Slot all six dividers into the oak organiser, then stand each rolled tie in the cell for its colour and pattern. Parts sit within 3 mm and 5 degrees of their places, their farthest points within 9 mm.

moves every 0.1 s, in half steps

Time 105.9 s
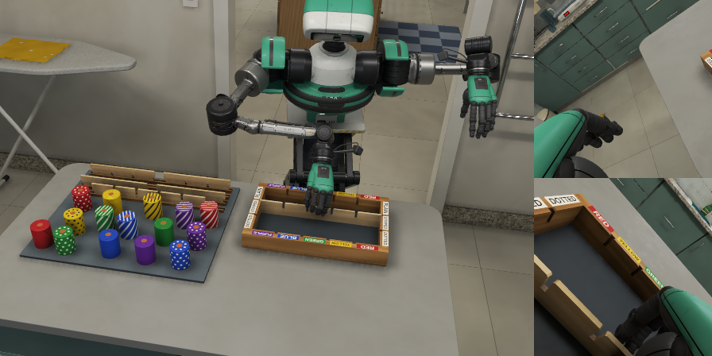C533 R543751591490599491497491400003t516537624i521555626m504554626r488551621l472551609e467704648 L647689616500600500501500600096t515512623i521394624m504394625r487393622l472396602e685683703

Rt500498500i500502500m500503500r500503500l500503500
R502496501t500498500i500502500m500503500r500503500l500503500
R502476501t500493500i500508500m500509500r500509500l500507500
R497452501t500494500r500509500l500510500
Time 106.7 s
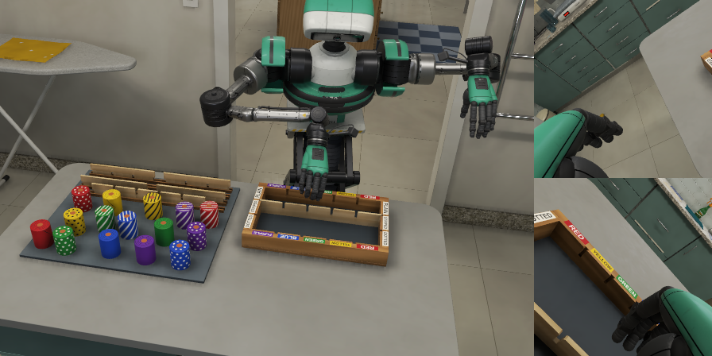C533 R535735592490599491497490400020t515530624i521564626m504564625r488564621l472566609e461698651 L647689616500600500501500600096t515512623i521394624m504394625r487393622l472396602e685683703

R389494517
R387500517501502498500e415486581
R387500517501502498500
R389498517
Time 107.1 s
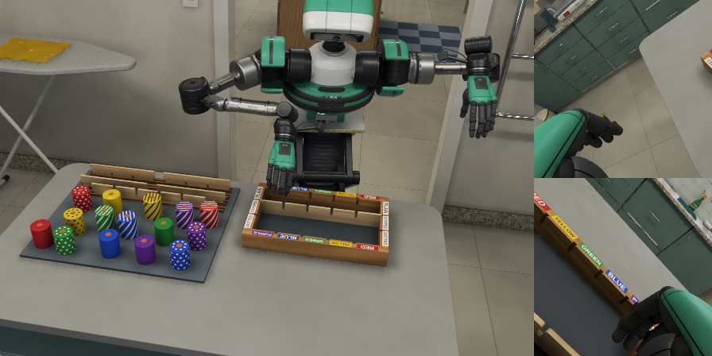C533 R512734595492599491497490401020t515530624i521565626m504564625r488565622l472566610e443695668 L646689616500600500501500600096t515512623i521394624m504394625r487393622l472396602e685683703

R389500517501500498500
R387500515
R387500517499502497500
R389498517499502497500
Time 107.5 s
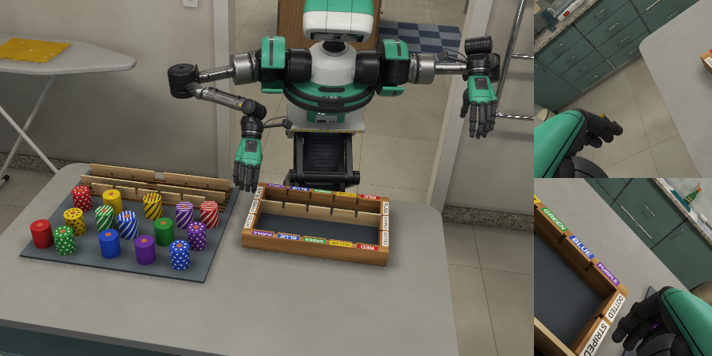C533 R488734599493599490496490401020t515530624i521565626m504564625r488565622l472566610e432692689 L646689616500600500501500600096t515512623i521394624m504394625r487393622l472396602e685683703

R389500517
R389500515501500498500
R389500515
R387500517499502497500
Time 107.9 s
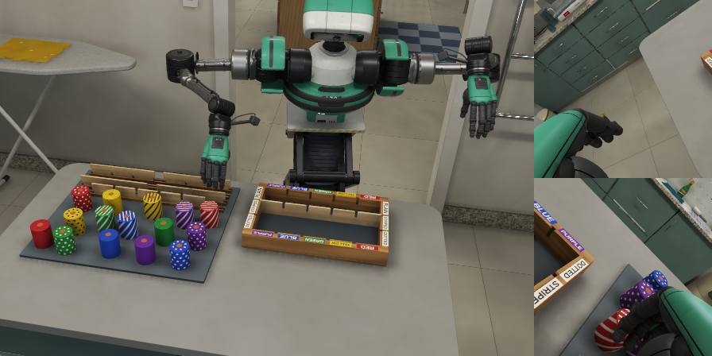C533 R465734602494599490496490401020t515530624i521565626m504564625r488565622l472566610e428686706 L647689616500600500501500600096t515512623i521394624m504394625r487393622l472396602e685683703

R387500517499502497500e499486559
R389500517e502492551
R389498515501500498500
R389498517501500498500
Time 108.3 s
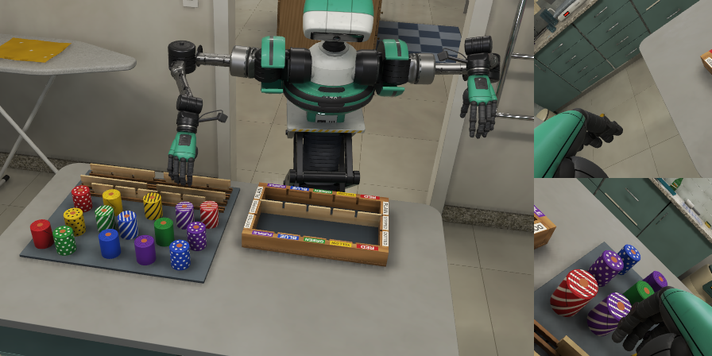C533 R444734605496599490495490401020t515530624i521565626m504564625r488565622l472566610e428684718 L646689616500600500501500600096t515512623i521394624m504394625r487393622l472396602e685683703

R389500517499502497500
R391502516
R404516514
R424532512500500500500
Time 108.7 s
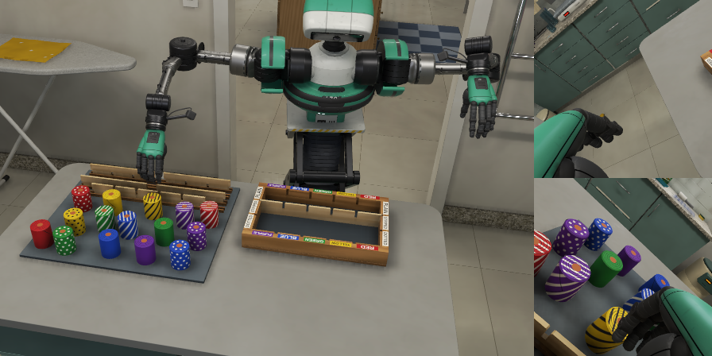C533 R418736609498599490494489401020t515530624i521565626m504564625r488565622l472566610e429683721 L646689616500600500501500600096t515512623i521394624m504394625r487393622l472396602e685683703

R456542506
R480544502
R496528501500500500500
hold
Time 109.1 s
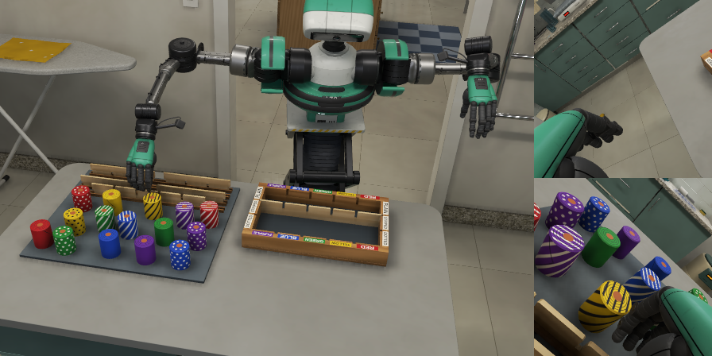C533 R412744610498599490494490401020t515530624i521565626m504564625r488565622l472566610e429683720 L646689616500600500501500600096t515512623i521394624m504394625r487393622l472396602e685683703

hold
hold
hold
R500512500t500503500i500496500m500497500r500496500l501496500
R500524500t500505500i500494500m500495500r500494500l501494500
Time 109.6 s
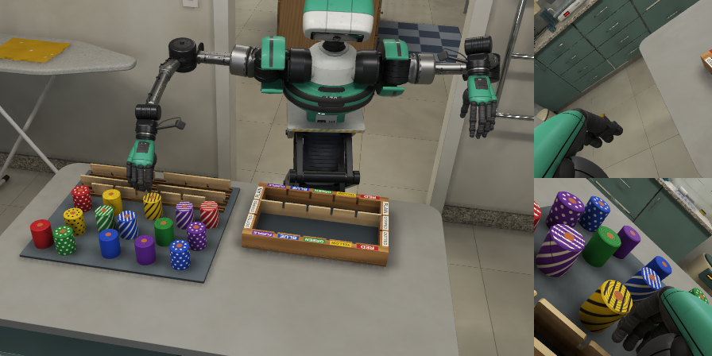C533 R412744610498599490494489401020t515530624i521564626m504564625r488565622l472566610e429683720 L646689616500600500501500600096t515512623i521394624m504394625r487393622l472396602e685683703

R502530501i500494500l500494500
R502528501t500505500i500493500m500495500r500494500l500494500
R500518500t499504500i500493500m500495500r500494500l500494500
Rt499504500i500493500m500495500r500494500l500494500
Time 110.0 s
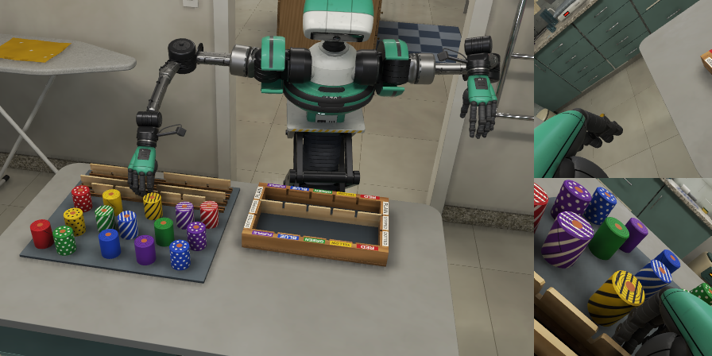C533 R412750610498599490494490401006t515536625i521556626m504557626r487556622l472558610e429684718 L646689616500600500501500600096t515512623i521394624m504394625r487393622l472396602e685683703

Ri500497499m500495500r500494499l500495499
Rt500500499i500498499m500495500
Rt501507498i499492497m500499499r500495500l500495500
Rt502515495i499491497m500499498
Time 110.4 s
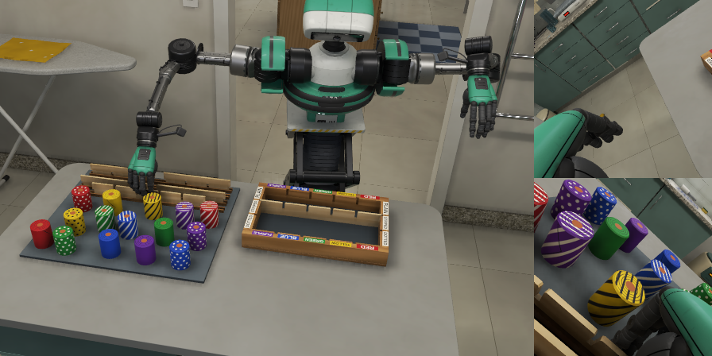C533 R412750610498599490494489401003t515534625i521552626m504552626r487550621l472553609e429684718 L647689616500600500501500600096t515512623i521394624m504394625r487393622l472396602e685683703

Rt502522492i499491496m500498497
R499496502m500498499r501497499
R500480500506500500500i499490496m500498499
R501458498511500499500t501520493r501496498
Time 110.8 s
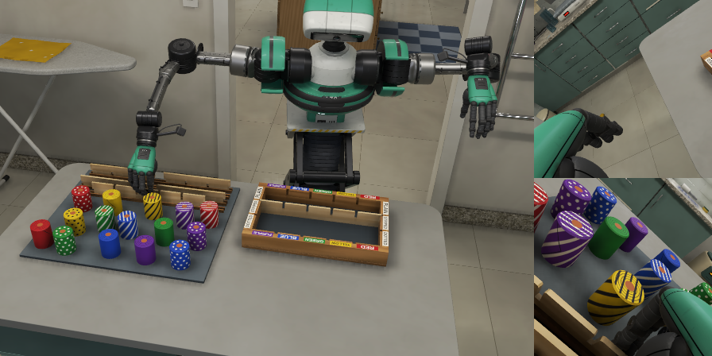C533 R412749610498600491494491401001t515536625i520552626m504552624r488549622l472549610e429684718 L646689616500600500501500600096t515512623i521394624m504394625r487393622l472396602e685683703

R501434498511500499500r500497498
R505418497507500498500
R523412493e499506497
R547420486
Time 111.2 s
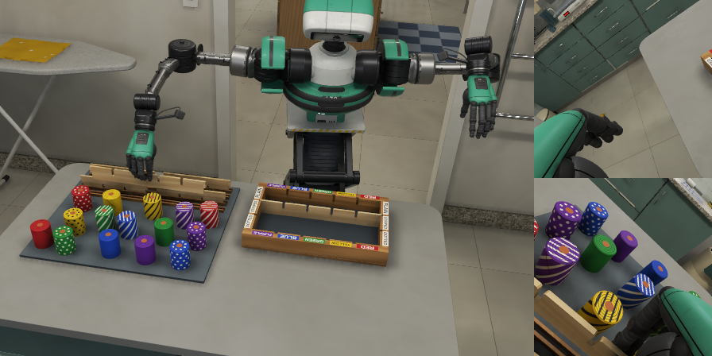C533 R414733609499600497493497400001t515535625i520551626m504552624r487549622l472549610e429684718 L646689616500600500501500600096t515512623i521394624m504394625r487393622l472396602e685683703

R575450477
R599482470502500501500
R610498468
R610500468i500491497
